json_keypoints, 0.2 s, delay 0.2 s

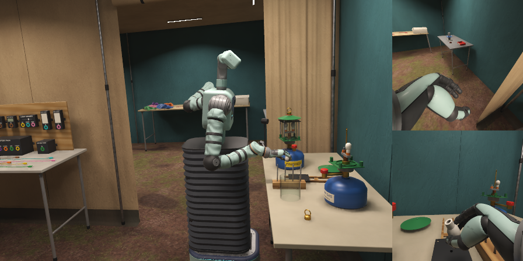R 400 -116 125, 61 48 -63, 78 -53 34, 20, tips 13 21 105, 18 54 106, 3 55 105. L -4 622 387, 65 -19 -74, -8 -98 19, 30, tips 13 -18 104, 18 -61 105, 3 -60 105. Base. Camera 244 -1858 638, -20 96 -18, 98 19 -7
{"right": {"points": [326.9, -174.2, 201.3, 383.9, -105.6, 118.6, 415.3, -126.9, 132.4], "thumb": [12.7, 21.2, 104.5], "index": [18.0, 53.7, 105.7], "middle": [3.1, 54.7, 105.0]}, "left": {"points": [-81.4, 645.2, 475.8, -5.7, 597.4, 392.0, -1.9, 646.4, 382.4], "thumb": [12.8, -17.9, 104.3], "index": [17.8, -60.7, 105.2], "middle": [3.4, -60.5, 105.4]}, "base": [0.0, 0.0, 0.000]}

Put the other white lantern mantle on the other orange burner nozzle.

{"right": {"points": [359.7, -166.5, 253.8, 426.7, -137.4, 157.7, 446.3, -145.4, 172.4], "thumb": [13.7, 29.5, 102.4], "index": [17.6, 48.1, 103.9], "middle": [3.2, 52.6, 104.2]}, "left": {"points": [-81.2, 645.0, 475.9, -5.6, 597.3, 392.0, -1.9, 646.5, 382.5], "thumb": [12.9, -17.7, 104.3], "index": [17.7, -60.2, 105.2], "middle": [3.5, -61.0, 105.4]}}
